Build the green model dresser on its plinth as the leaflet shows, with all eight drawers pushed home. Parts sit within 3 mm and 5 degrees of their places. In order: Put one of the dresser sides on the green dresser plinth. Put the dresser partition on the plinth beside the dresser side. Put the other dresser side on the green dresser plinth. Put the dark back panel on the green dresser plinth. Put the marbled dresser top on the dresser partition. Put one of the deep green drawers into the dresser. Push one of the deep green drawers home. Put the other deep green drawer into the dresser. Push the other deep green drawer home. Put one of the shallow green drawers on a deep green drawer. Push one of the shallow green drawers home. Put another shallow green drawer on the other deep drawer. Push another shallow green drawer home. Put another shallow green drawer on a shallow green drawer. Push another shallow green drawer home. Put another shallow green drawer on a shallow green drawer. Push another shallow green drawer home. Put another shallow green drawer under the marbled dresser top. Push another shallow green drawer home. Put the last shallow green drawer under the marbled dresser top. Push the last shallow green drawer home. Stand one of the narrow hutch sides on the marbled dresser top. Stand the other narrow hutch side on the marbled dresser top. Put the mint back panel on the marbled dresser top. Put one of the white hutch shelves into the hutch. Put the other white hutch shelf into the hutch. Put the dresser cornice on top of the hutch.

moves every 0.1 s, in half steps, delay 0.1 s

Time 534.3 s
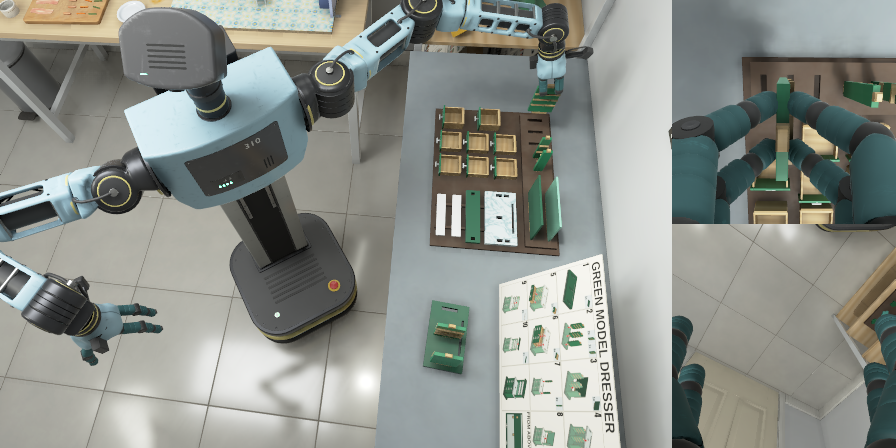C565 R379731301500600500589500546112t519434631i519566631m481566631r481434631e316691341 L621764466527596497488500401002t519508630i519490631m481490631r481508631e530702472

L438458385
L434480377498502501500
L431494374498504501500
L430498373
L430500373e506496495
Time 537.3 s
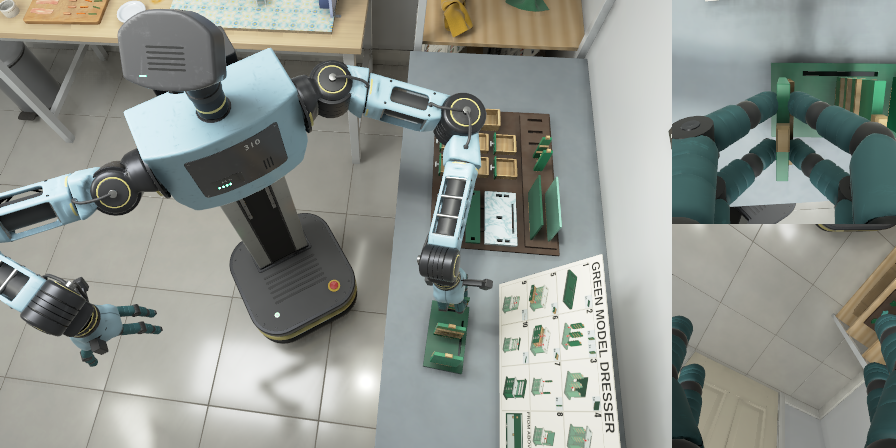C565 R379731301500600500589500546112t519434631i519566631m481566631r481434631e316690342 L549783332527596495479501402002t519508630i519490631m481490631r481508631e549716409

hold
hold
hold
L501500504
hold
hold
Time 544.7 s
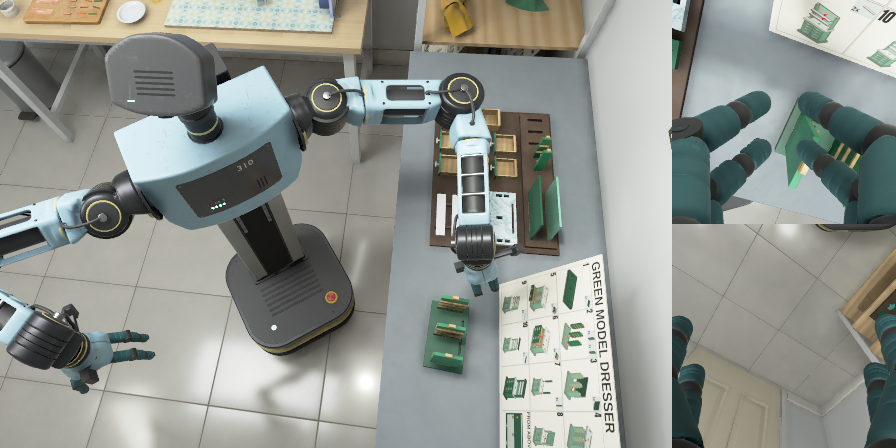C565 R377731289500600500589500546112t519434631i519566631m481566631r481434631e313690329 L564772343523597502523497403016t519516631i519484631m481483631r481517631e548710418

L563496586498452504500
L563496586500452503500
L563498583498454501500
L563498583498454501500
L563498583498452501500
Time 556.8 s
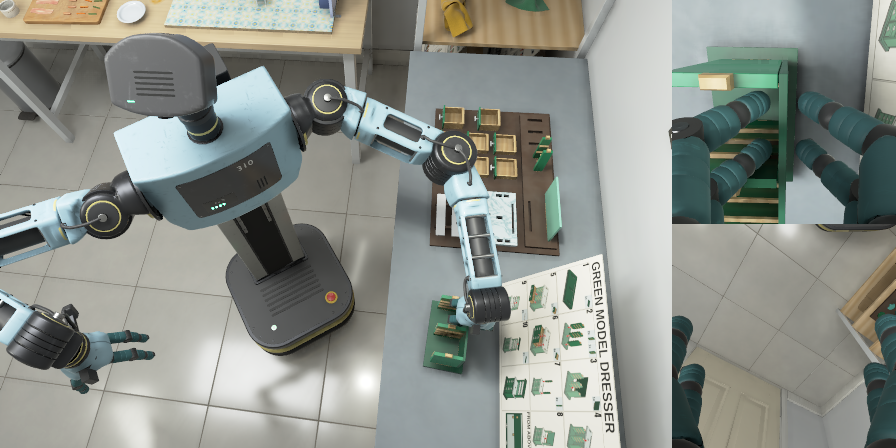C565 R377731289500600500589500546112t519434631i519566631m481566631r481434631e313690329 L557789322501599514598502480017t519516631i519484631m481484631r481516631e542720389

L498452501
L498438501
L500436503
L500444503
L500466503
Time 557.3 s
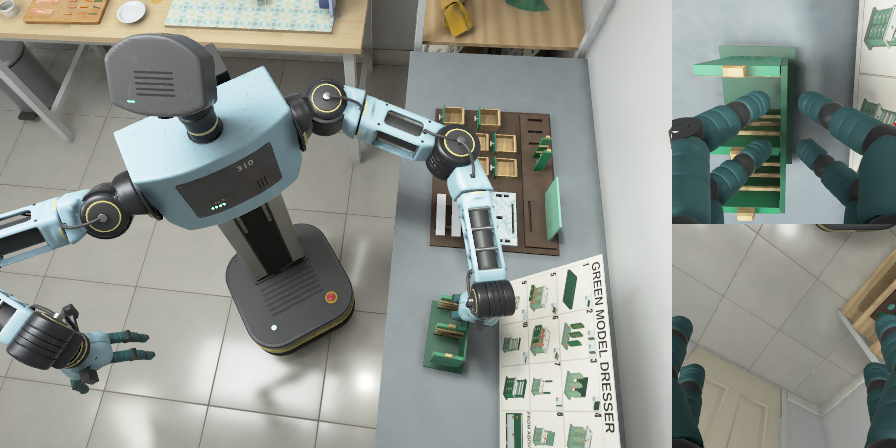C565 R377731289500600500589500546112t519434631i519566631m481566631r481434631e313690329 L557778322501599514598501480017t519516631i519484631m481484631r481517631e543717390

hold
L500496503
hold
hold
L508498522t500507500i500493500m500492500r500507500
L517500544497498500500t500519500i500481500m500481500r500519500
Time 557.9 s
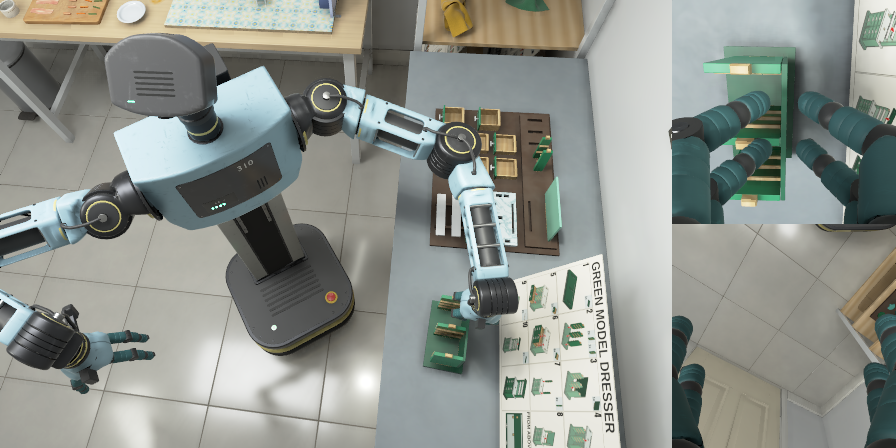C565 R377731289500600500589500546112t519434631i519566631m481566631r481434631e313690329 L557775322501599514598502480017t519517631i519483631m481484631r481517631e544715390

L531502576t500530500i500470500m500470500r500530500
L542504598494496500500t500527500i500472500m500472500r500528500
L548508611494496500500m500481499
L549516616493496501500
L549524616494496502500
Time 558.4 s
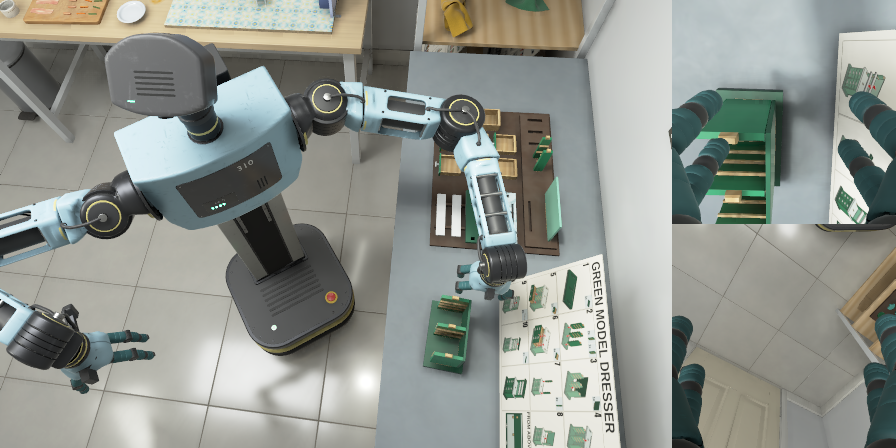C565 R377731289500600500589500546112t519434631i519566631m481566631r481434631e313690329 L565776339502599511598500482082t519550631i519451632m481451631r481549632e547714406

L550532613494496502500
L548540611496496501500
L548544611494496500500
L548542611494496500500
L547538613494496500500
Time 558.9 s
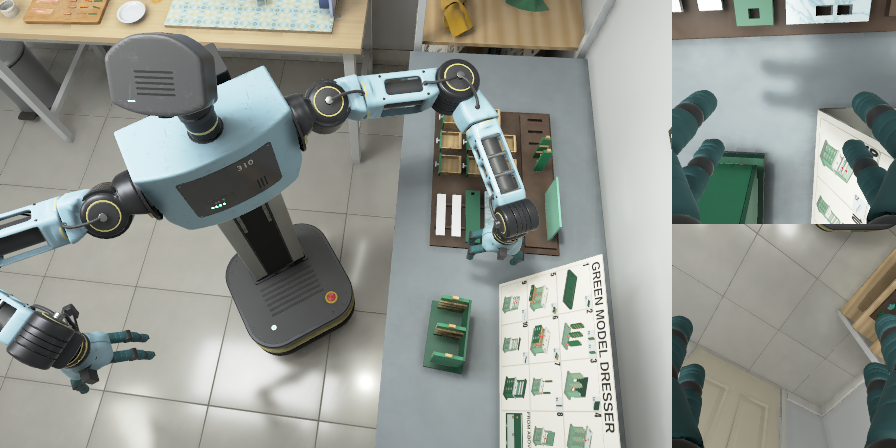C565 R377731289500600500589500546112t519434631i519566631m481566631r481434631e313690329 L575784363500600506599500484085t519551631i519449632m481449631r481551631e546710426

L548532614494494500500
L549528616494494500500
L550520613493496501500
L546518608494496500500
L534524582
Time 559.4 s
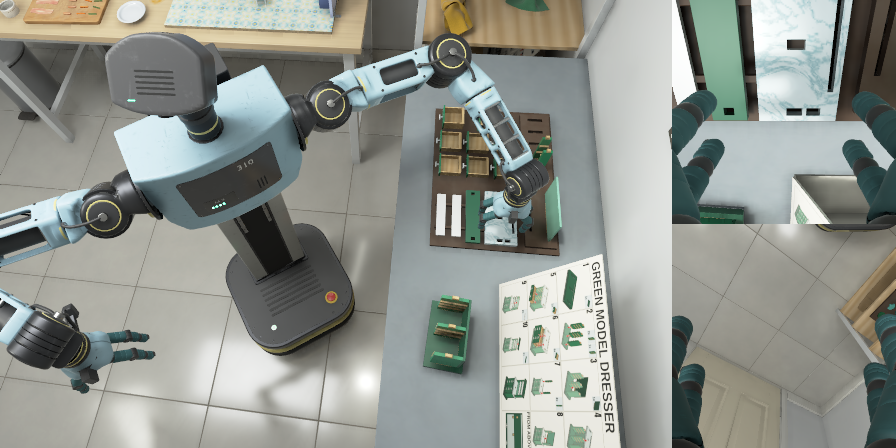C565 R377731289500600500589500546112t519434631i519566631m481566631r481434631e313690329 L586791387500600501599500488085t519551631i519449632m481449631r481551631e542705439

L520530551
L508526522
L502514506500500500500
hold
hold
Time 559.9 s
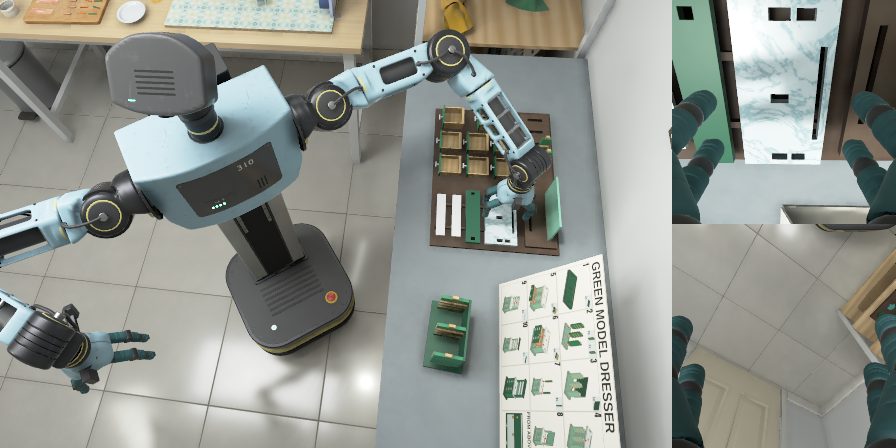C565 R377731289500600500589500546112t519434631i519566631m481566631r481434631e313690329 L590795395500600500599500489085t519551631i519449632m481449631r481551631e541704441

hold
hold
hold
L497498500
hold
L497498500
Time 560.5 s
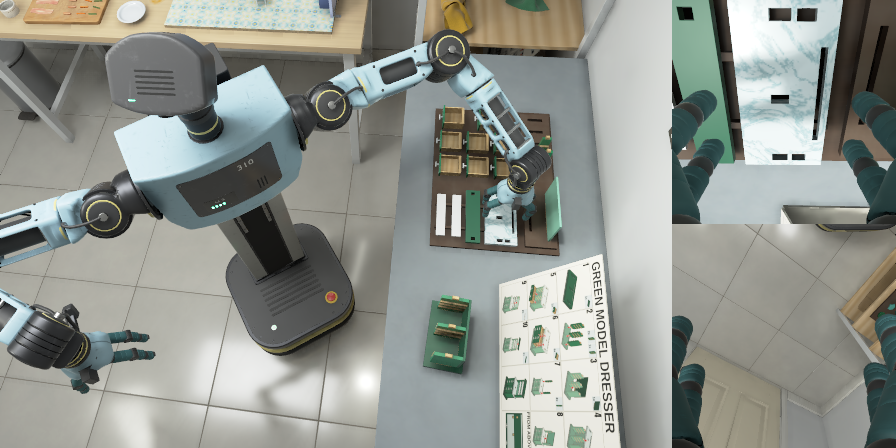C565 R377731289500600500589500546112t519434631i519566631m481566631r481434631e313690329 L590796395500600500599500488085t519551631i519449632m481449631r481551631e541704441

hold
hold
L500516500
L503532500
L503544500
L503544500
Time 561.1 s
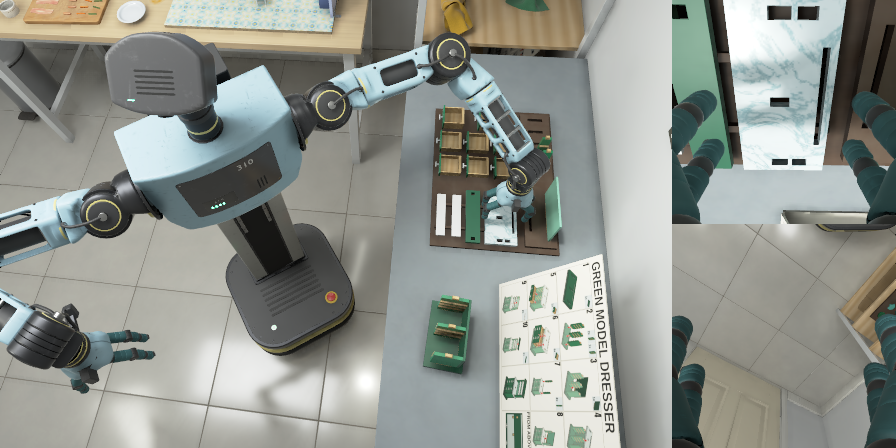C565 R377731289500600500589500546112t519434631i519566631m481566631r481434631e313690329 L590799395500600500599500488085t519551631i519449632m481449631r481551631e542705440

L500540500
L498534501
L501524502
L506512500
L506508500
